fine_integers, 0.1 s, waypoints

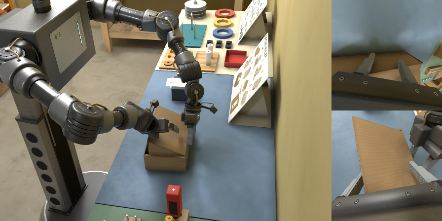R 507 -30 113, 14 63 -76, 96 9 25, 110. L 617 2 67, 5 -42 -91, 8 -90 42, 60. Base. Camera 939 -1106 1103, -29 74 -61, 95 32 -6
50670,-2974,11337,-17183,-20599,-8729,11000,61680,208,6652,27017,1286,371,5981,0,0,0

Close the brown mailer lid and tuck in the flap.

50041,-3010,11496,-16524,-20219,-9751,7500,61331,197,6650,27028,1141,262,5984,47,0,-5
